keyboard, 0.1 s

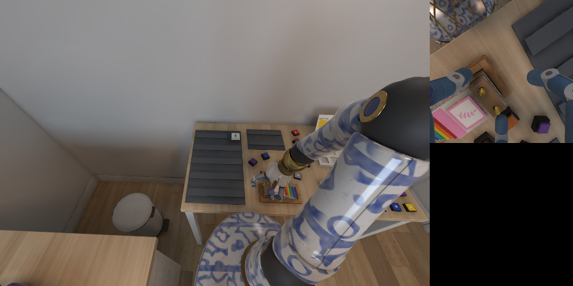R 199 677 319, -26 97 2, -42 -13 90, 75, tips 0 -47 146, 37 22 146, -41 24 147. Base. Camera 743, 0 78 62, 100 0 0

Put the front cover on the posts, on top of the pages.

> z4
